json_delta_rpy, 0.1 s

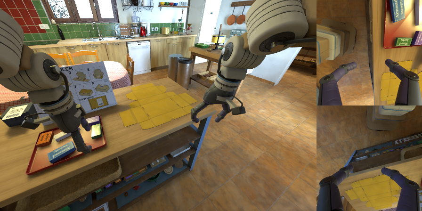R 389 -239 202, 12 5 -99, 0 100 5, 67, tips 0 -48 146, 0 36 138. L 389 167 185, 12 -5 -99, 95 30 10, 67, tips 0 48 146, 0 -36 138. Base. Head -10 36. Camera 111 -15 500, 79 -14 -60, -17 -99 0

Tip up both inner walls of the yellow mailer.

{"right": {"position": {"x": 4.3, "y": -1.1, "z": -11.0}, "rotation": {"roll": 0.5, "pitch": -0.8, "yaw": 0.0}, "grip": 0.44, "thumb": {"thumb_x": 0.0, "thumb_y": 2.7, "thumb_z": -4.0}, "index": {"index_x": 0.0, "index_y": 1.4, "index_z": 0.0}}, "left": {"position": {"x": 4.6, "y": 13.5, "z": -9.2}, "rotation": {"roll": -1.8, "pitch": 0.5, "yaw": 11.0}, "grip": 0.44, "thumb": {"thumb_x": 0.0, "thumb_y": -2.5, "thumb_z": -2.7}, "index": {"index_x": 0.0, "index_y": -2.5, "index_z": 2.3}}}
